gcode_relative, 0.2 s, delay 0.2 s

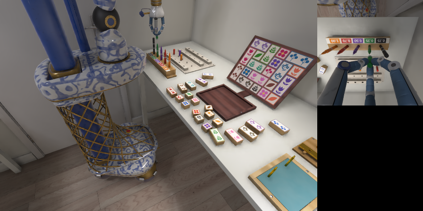R 366 160 994, 0 1 -100, 49 87 1, 8, tips 0 -13 145, 10 6 145, -10 6 145. Base. Camera -57 -796 1312, 31 69 -65, 91 -42 -2

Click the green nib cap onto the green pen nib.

G91 G1 X0.3 Y-0.8 Z-14.4 A0.0 B0.0 C0.0 S33.2
M100 (thumb) 0.0 15.1 -14.0
M100 (index) -16.0 -9.0 -22.1
M100 (middle) 16.0 -10.0 -23.0
